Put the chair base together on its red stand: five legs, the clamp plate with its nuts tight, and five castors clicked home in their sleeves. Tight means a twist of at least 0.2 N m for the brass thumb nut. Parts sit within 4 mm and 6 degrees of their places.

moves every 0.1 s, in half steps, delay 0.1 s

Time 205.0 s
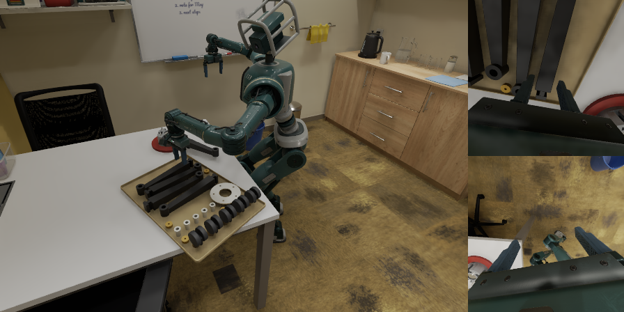C534 R464630679500600500575500566110e530601707 L437671491500600500428500569046e497617446

L500516500500498500500
L500532500500494500500
L500540500500494500500
L500538500
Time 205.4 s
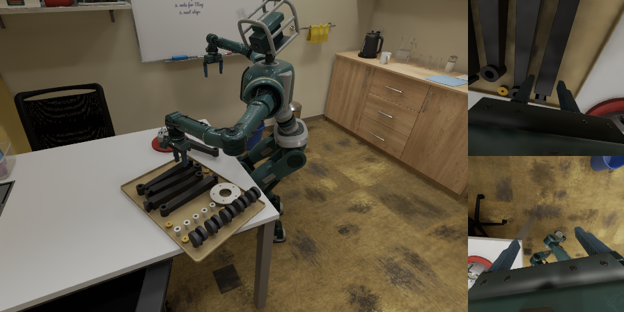C534 R464630679500600500575500566110e530601707 L437676491500600500426500567046e498618446

L502536499
L500532500
L500520500
L500508500
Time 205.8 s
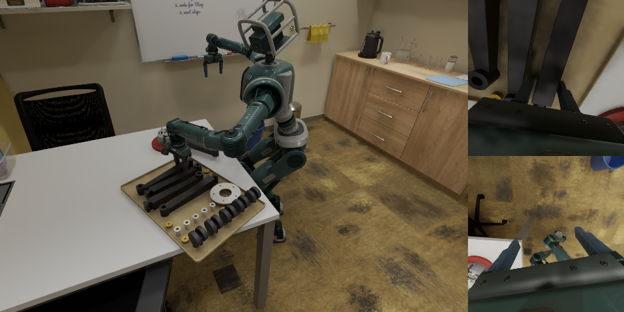C534 R464630679500600500575500566110e530601707 L437683492500600500426500567046e497620446

hold
L500500500500500500468
hold
hold
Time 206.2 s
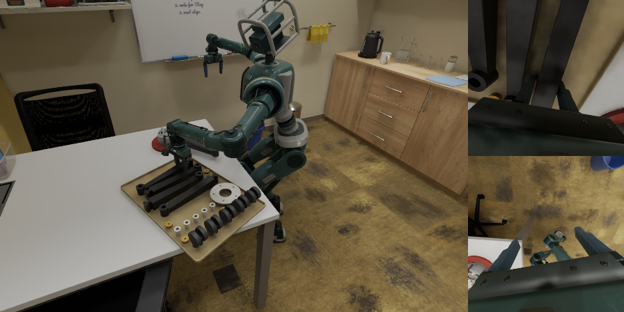C534 R464630679500600500575500566110e530601707 L437683492500600500426500567036e498620446

hold
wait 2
L500488500
L499474503500504500500
L497454515500518500500
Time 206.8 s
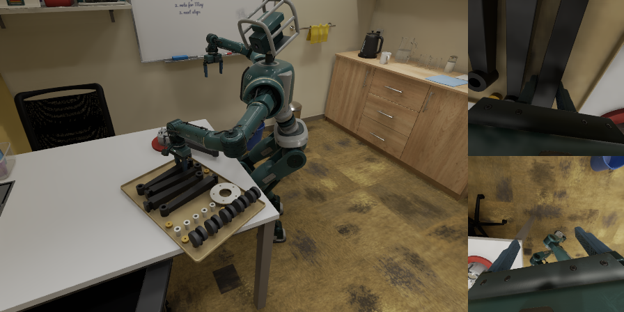C534 R464630679500600500575500566110e529601706 L437681492500600500426500568036e497620446

L495440534500538500500
L494436557498566501500e464490517
L490438575499588503500e446492530
L489442587500598500500e438494537
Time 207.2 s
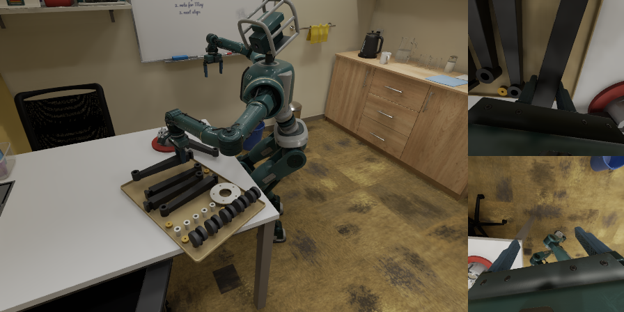C534 R464630679500600500575500566110e529601706 L436670500500600500454500589036e490618450

L490446589500602500500
L490448589500604500500
L488450590501604502500
L487462588501602502500
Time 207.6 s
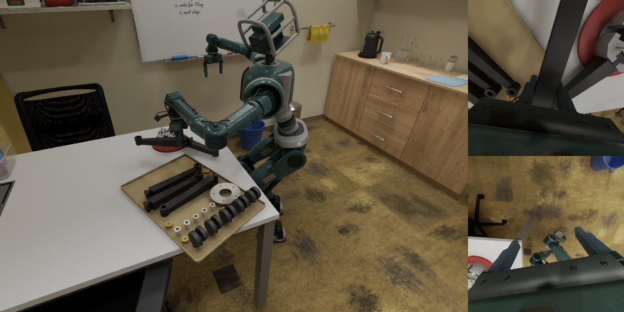C534 R464630679500600500575500566110e529601707 L434659519501600500526500596036e476617460

L489474587501604502500
L490488589501604502500e449494562
L488496590501604502500e453492565
L488498590501604502500e456492568
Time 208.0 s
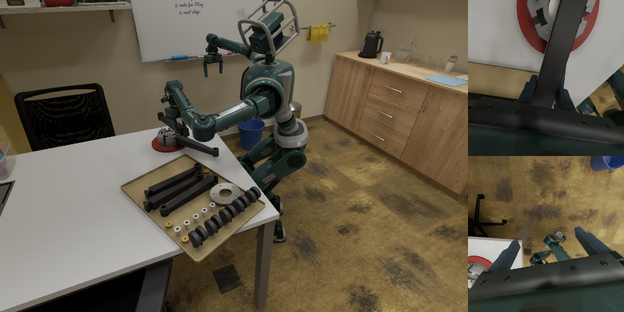C534 R464630679500600500575500566110e529601707 L432654539501600499590499543036e465616474

L487498588501602502500e460494570
L490498589503604501500e465496572
L489500587503602501500e470494572
L490506584503600501500e474494572
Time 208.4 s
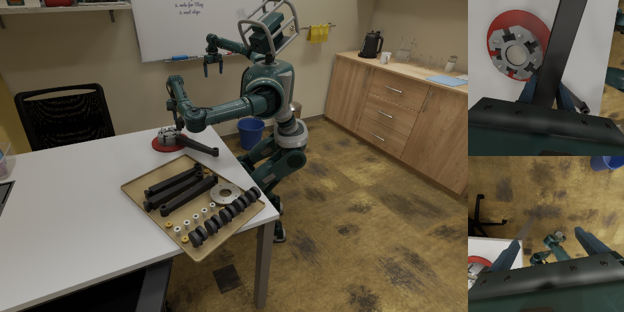C534 R464630679500600500575500566110e530601707 L430654556501600499598499479036e457614490

L489514578503592501500e480502566
L493528560503570501500e487506549
L495542539500544500500
L496538518500522500500
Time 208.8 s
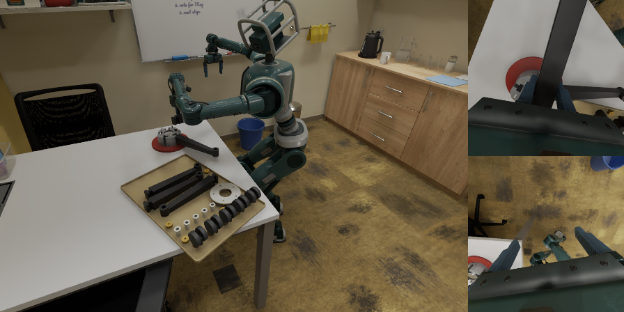C534 R464630679500600500575500566110e529602706 L428659570500600499570500428036e454616501

L499526507
L502514499
hold
L500498500502500499500
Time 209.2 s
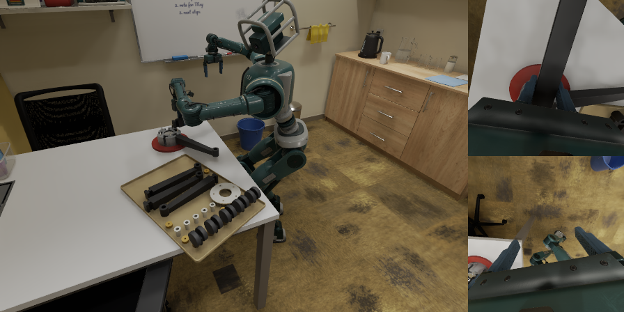C534 R464630679500600500575500566110e529601706 L428664572500600499565500424036e454617501

hold
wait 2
L500506500503496496500
L503516501504494495500
L503520501504496495500
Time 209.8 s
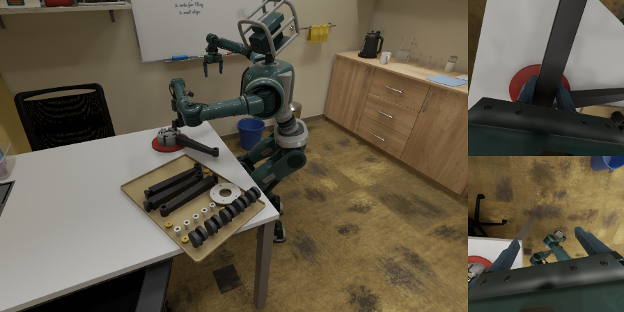C534 R464630679500600500575500566110e529601706 L428665572501600500567500425036e455619501

L504518503504498498500
L501510502
hold
hold
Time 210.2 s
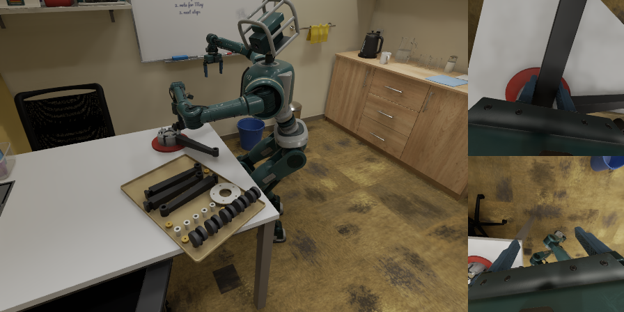C534 R464630679500600500575500566110e529601706 L428668572502600502568500426036e455620501

hold
L500512500
L500526500
L500536500
L500532500
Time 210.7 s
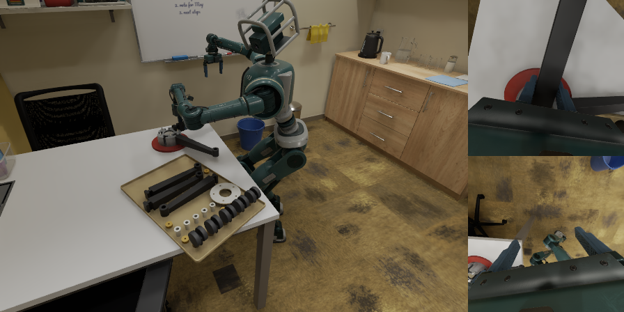C534 R464630679500600500575500566110e529601706 L428673572502600502568500426036e455623501

L500526500
L500518500
L500508500
L500502500
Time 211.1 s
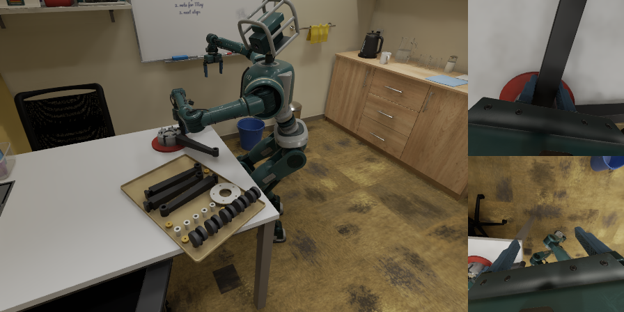C534 R464630679500600500575500566110e529601706 L428677572501600502568501426036e456625501

hold
hold
L500498500
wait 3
L500500500500500500510
hold
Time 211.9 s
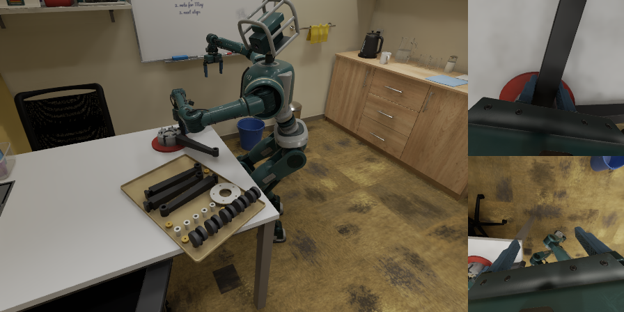C534 R464630679500600500575500566110e529601706 L428677572501600502568501426039e456625501

hold
hold
L500498500
L500490500
L501478497
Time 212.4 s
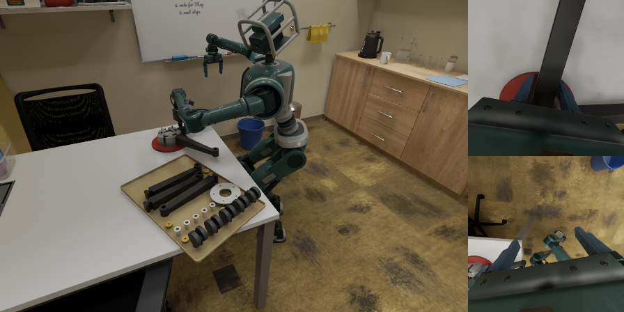C534 R464630679500600500575500566110e529601706 L428677572502600502568500426046e456624501

L502462495
L500446482
L497426454
L495422421500498500500
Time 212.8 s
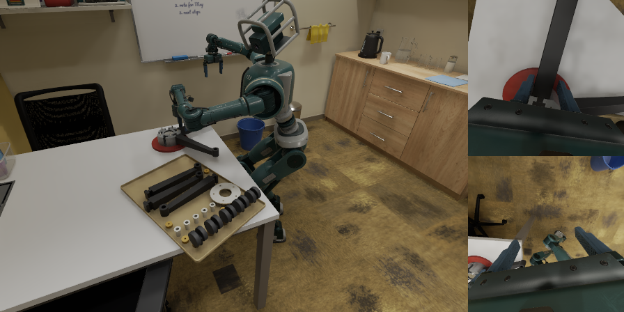C534 R464630679500600500575500566110e529601706 L428668569501600502568501426046e456619497

L496440392
L494466375499498498500
L493490369499498498500e548488401
L493506369500498500500
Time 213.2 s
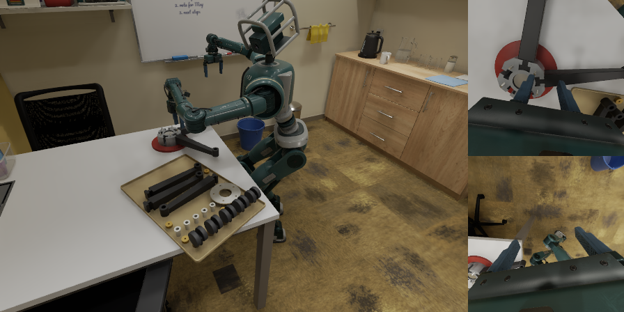C534 R464630679500600500575500566110e529601706 L427657546501600502569501427046e463616477

L494514368500496500500
L494514368
L494514368
L492514367498498501500
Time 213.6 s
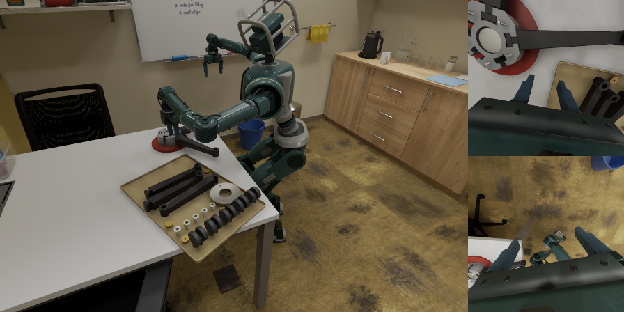C534 R464630679500600500575500566110e529601706 L425659519501600502570501429046e476616460

L492516367498496501500
L493514369498496501500
L493514369
L492514367498498501500e547486469
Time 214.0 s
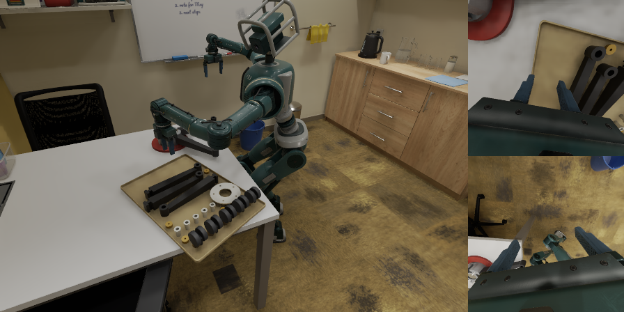C534 R464630679500600500575500566110e529601706 L423662491501600501571500430046e489615450

L492514367498496501500
L493516373
L496526387
L494530411499498503500
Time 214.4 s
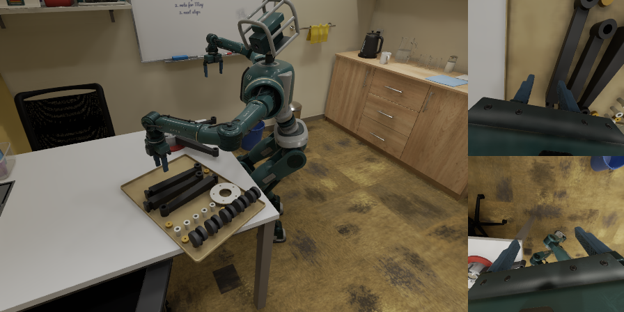C534 R464630679500600500575500566110e529601706 L422666464501600501573500431046e495614447

L496530444
L498522474
hold
L499502498
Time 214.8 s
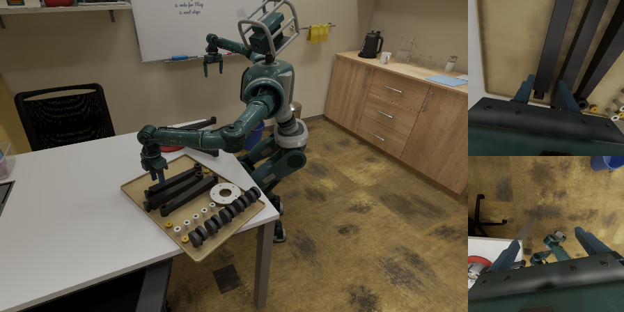C534 R464630679500600500575500566110e529601706 L421671453500600500573500432046e496615446

L500500500
hold
hold
L494518501500504500500
L488536502500506500500
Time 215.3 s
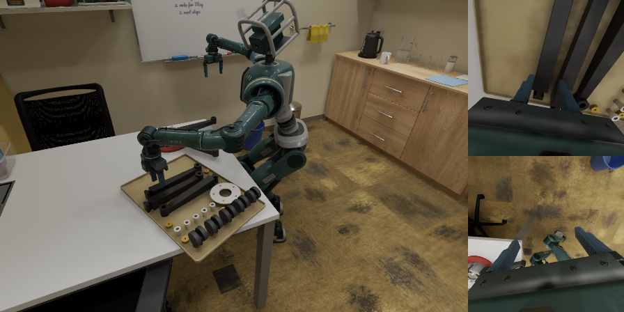C534 R464630679500600500575500566110e529601706 L420672453500600500573500431046e496615446

L490546503
L496544500
L498528501
hold
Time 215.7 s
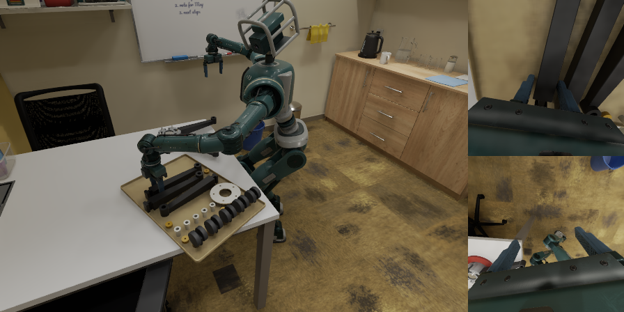C534 R464630679500600500575500566110e529601706 L419681454500600500571500430046e494618448

L500500500
L500500500500500500468
hold
L500500500
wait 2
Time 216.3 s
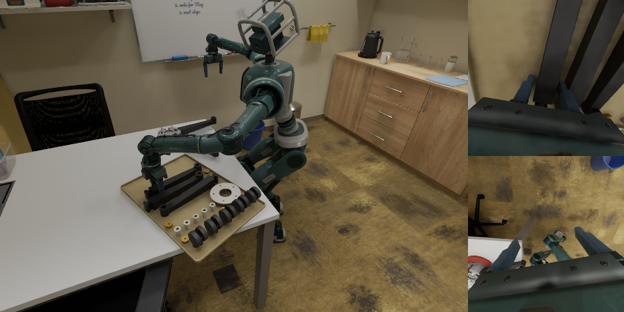C534 R464630679500600500575500566110e529601706 L419681454500600500571500430046e494618448

hold
hold
hold
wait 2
L498486501
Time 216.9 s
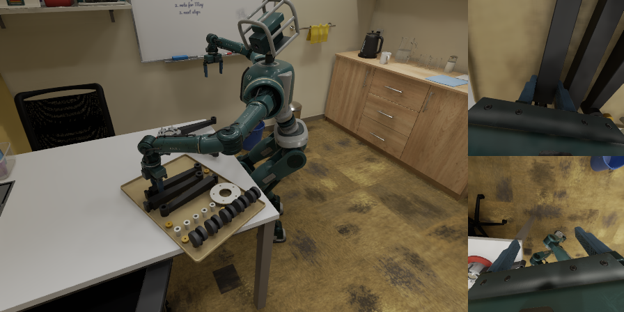C534 R464630679500600500575500566110e529601706 L419681454500600500571500430036e494618448

L495472503500496500500
L481454515500478500500
L461448529501454497500
L437454548501426497500e434492541
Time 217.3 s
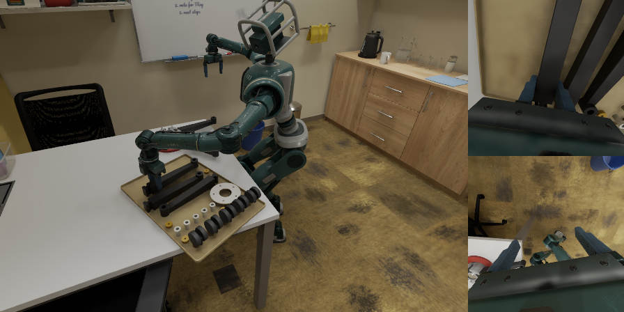C534 R464630679500600500575500566110e529601706 L413672458500600500585500448036e490617450

L422466563502406499500e420492555
L423474574500394500500
L431478576500390500500
L441480578502390499500
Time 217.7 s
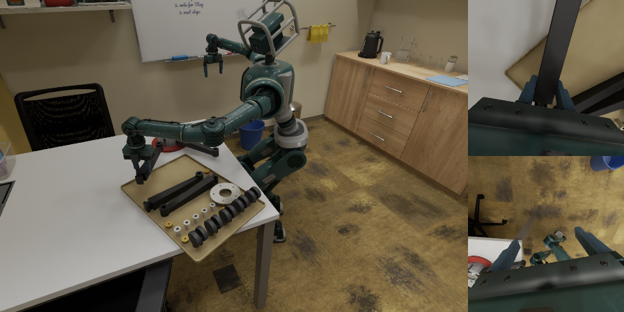C534 R464630679500600500575500566110e529602706 L400668471500600499599500513036e475616462

L450482578502392499500
L462482578502392499500
L470482581500390500500
L482482583501390502500e474490536
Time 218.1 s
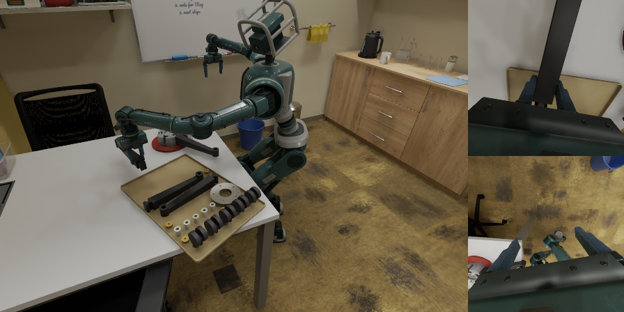C534 R464630679500600500575500566110e529602706 L391665487501600499560500580036e465616474

L491480586503392501500
L502480587503390501500
L510484589503390501500
L519486589501392502500
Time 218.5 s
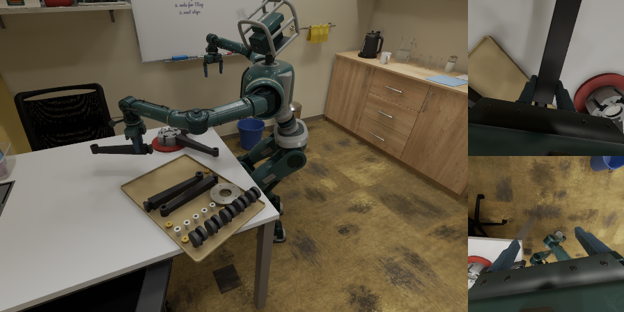C534 R464630679500600500575500566110e529602706 L392661508500600500475500597036e461615480

L527484587503394501500
L537484589502396499500
L546486589502398499500e495510512
L550498582500406500500e495514512
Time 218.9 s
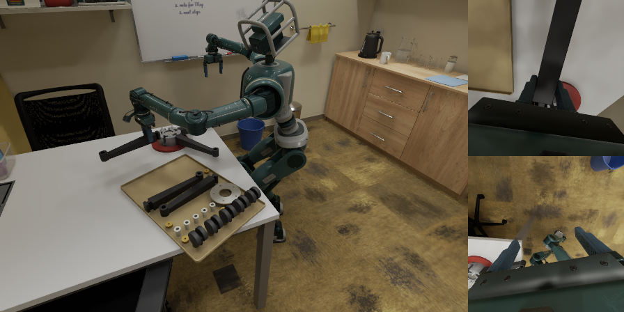C534 R464630679500600500575500566110e529601706 L399658524500600501421500561036e460618483

L545512569500420500500e497518511
L533524546500446500500
L516524523500472500500
L505516506
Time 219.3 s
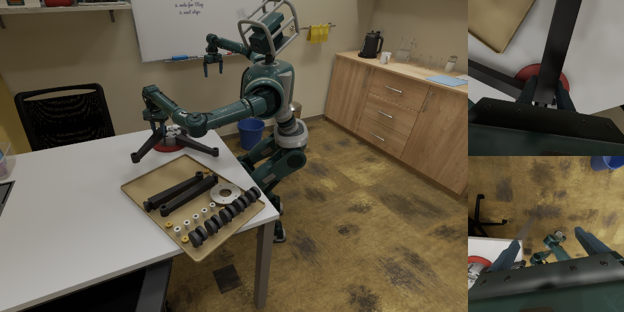C534 R464630679500600500575500566110e529601707 L406662535500600501403500524036e460622484

hold
L500498500498500501500
hold
hold
L501508497496498500500
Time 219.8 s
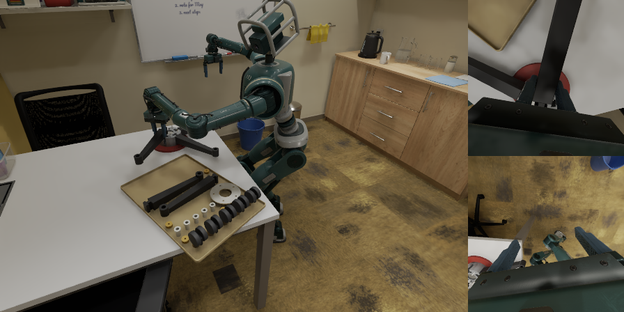C534 R464630679500600500575500566110e529601706 L406663535500600501403500523036e460622484

L500516496
L498520496496498500500
L499518498
L500512500
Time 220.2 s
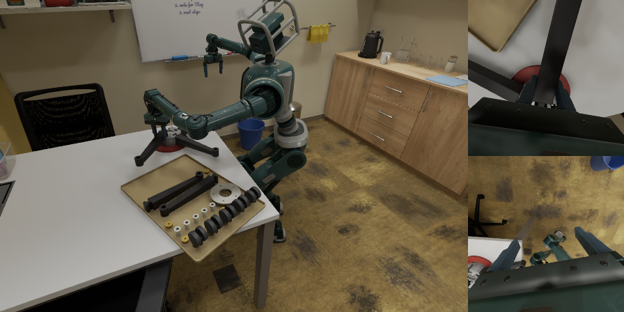C534 R464630679500600500575500566110e529601706 L406667534500600499402500522036e461624485

hold
hold
hold
L499512498
L499526498
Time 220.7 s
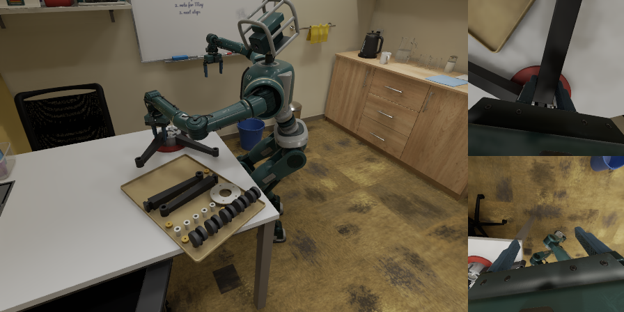C534 R464630679500600500575500566110e529601706 L406668534500600499402500522036e461624485

L501536497
L501532497
L499526498
L499518498
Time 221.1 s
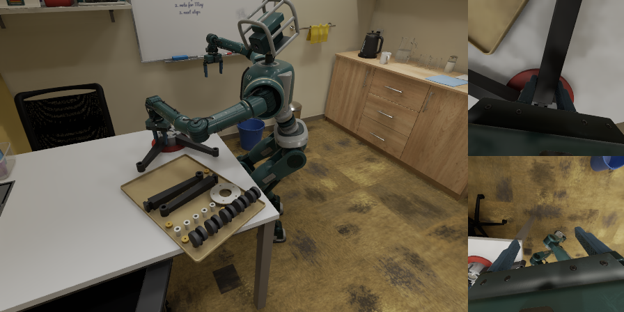C534 R464630679500600500575500566110e529601706 L406675534500600500402500522036e462628485

L501510497
hold
hold
L500498500
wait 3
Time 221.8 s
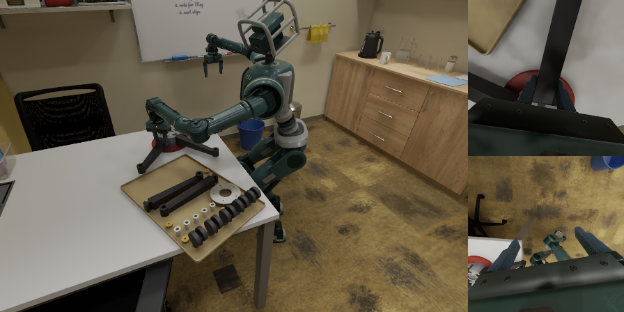C534 R464630679500600500575500566110e529601706 L406675534500600499402500522036e462628485

L500500500500500500510
hold
hold
hold
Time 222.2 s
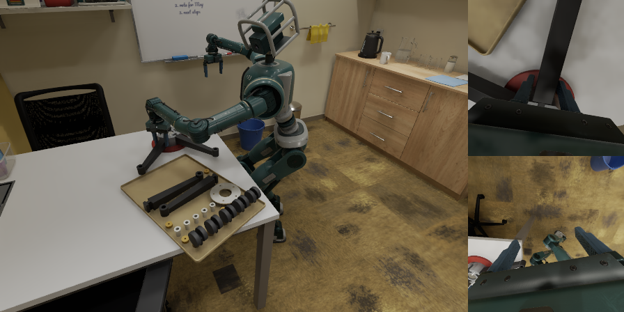C534 R464630679500600500575500566110e529601706 L406676534500600499402500522046e462628485

L500498500
L499490498
L501478497500502500500
L501462493500506500500
L504450482500520500500
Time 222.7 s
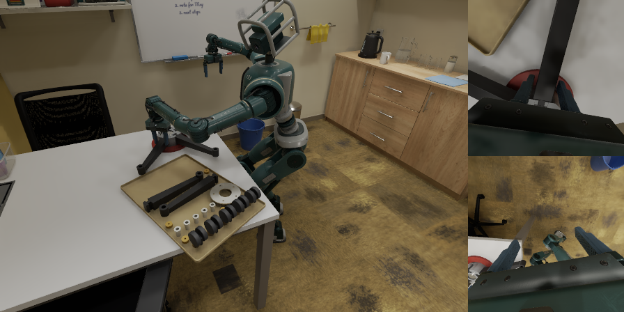C534 R464630679500600500575500566110e529601706 L406671534500600499403500523046e461626484

L508444460500546500500
L512454437500570500500
L516476417500590500500
L516496409500600500500e538484435
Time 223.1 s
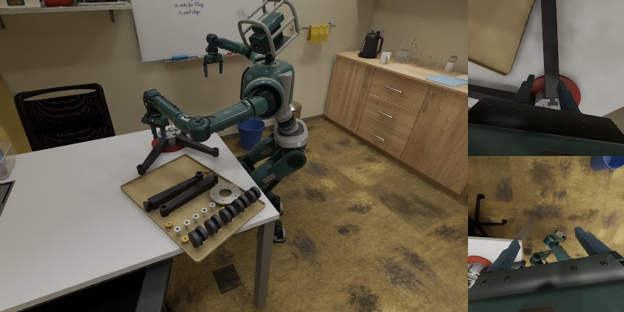C534 R464630679500600500575500566110e529601706 L408662522499600499423500564046e465622475

L518506405499604498500
L518506405499606498500
L518506405502608499500
L516504404502606499500
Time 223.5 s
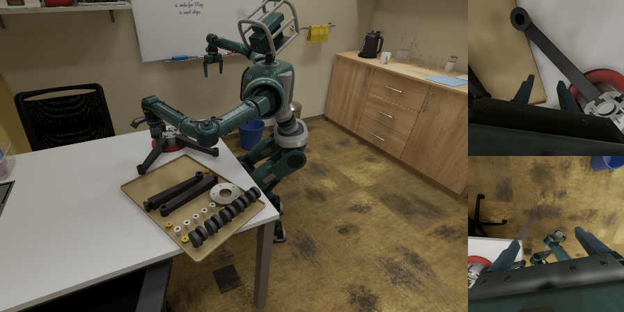C534 R464630679500600500575500566110e529601707 L411663502499600500489500599046e475620462

L518504405500606500500
L518506405500606500500
L517506403500608500500e548486462
L517504403498606501500e542482467
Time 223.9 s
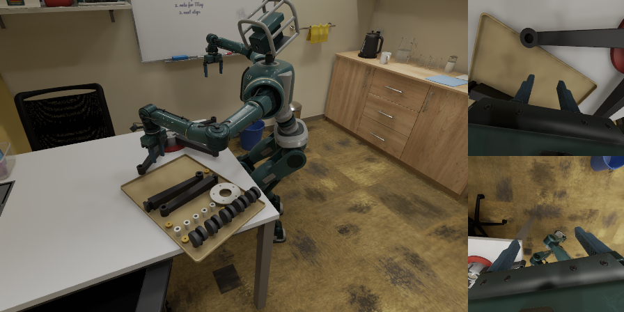C534 R464630679500600500575500566110e529601707 L415664482500600501560499580046e485618453

L516504406498606501500
L518504405498606501500
L518506405500608500500
L518504405500606500500
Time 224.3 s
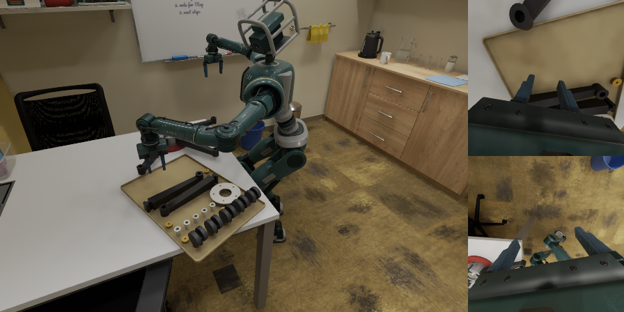C534 R464630679500600500575500566110e529601707 L418665461500600501599500516046e493616448

L516506406498606501500
L517508408499602503500
L516518417499592503500
L512524435498572501500
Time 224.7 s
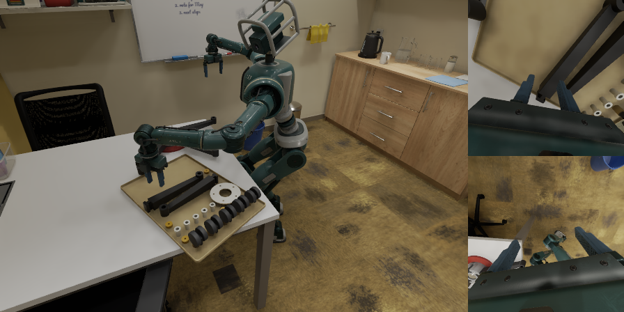C534 R464630679500600500575500566110e529601707 L422667443500600501585500447046e497615446

L506526463498544501500
L502520483498522501500
L501510493
hold
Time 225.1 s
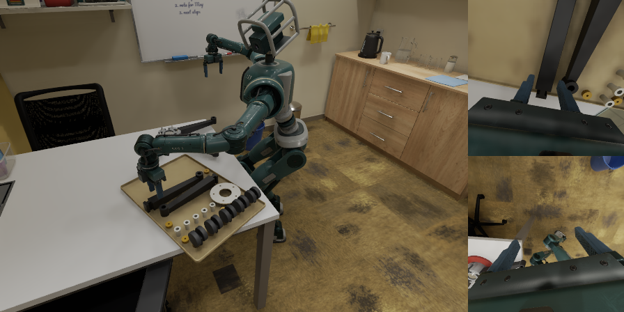C534 R464630679500600500575500566110e529601707 L423671437500600500571500430046e498616446

L500500500500500500500
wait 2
L501522502
L500544504500502500500
L499556503
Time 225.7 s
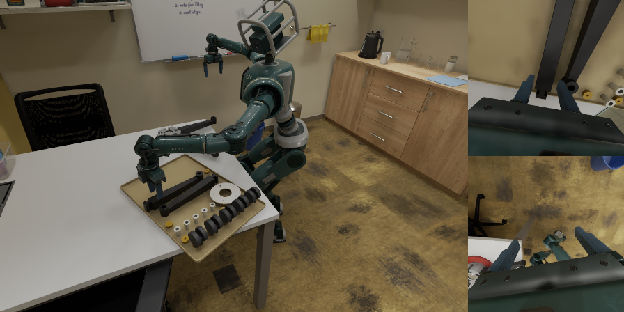C534 R464630679500600500575500566110e529601707 L423674437500600500571500430046e498617446

L500550500
L500530500e498502501
L500512500
hold
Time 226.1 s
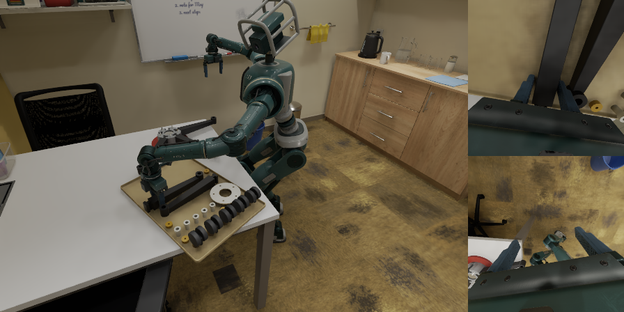C534 R464630679500600500575500566110e529601707 L423683438500600500571500429046e497618446

hold
L500500500500500500468
hold
hold
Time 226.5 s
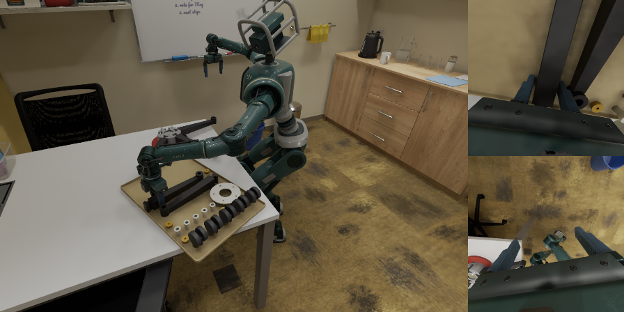C534 R464630679500600500575500566110e529601706 L423683438500600500571500429037e497618446

hold
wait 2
L500486500
L499472507500498500500
L496450527500492500500
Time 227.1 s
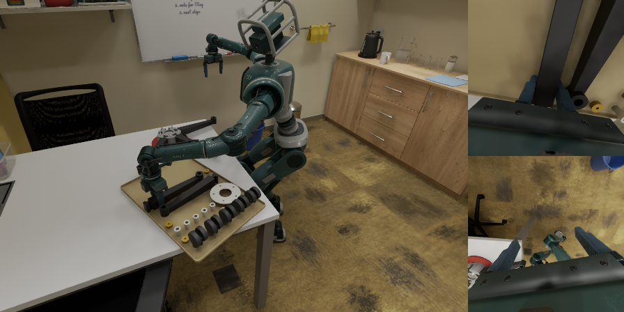C534 R464630679500600500575500566110e529601706 L423680438500600500571500430036e498617446

L493436556502486499500
L486436591502480499500
L482444617501472497500
L481454632501468497500
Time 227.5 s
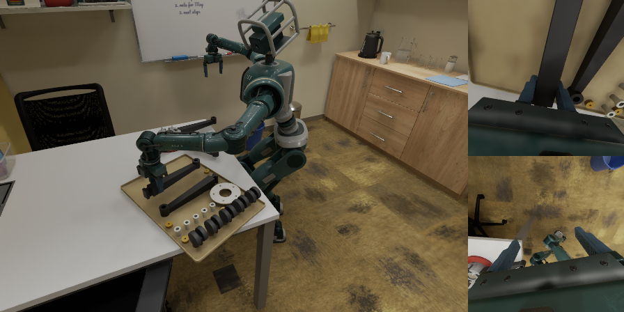C534 R464630679500600500575500566110e529601706 L421669452499600500579501438036e495616447

L480458634501468497500e455498526
L479458637502468499500e445498533
L479458637502468499500e438498541
L478462635502468499500e432500551
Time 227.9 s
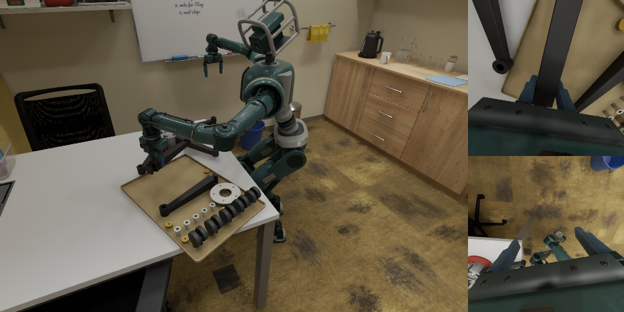C534 R464630679500600500575500566110e529601706 L416661480499600499591500459036e485616453

L478468635502468499500e429498559
L478478635502466499500e432498565
L480486634502466499500e432500573
L478492635502468499500e438504580
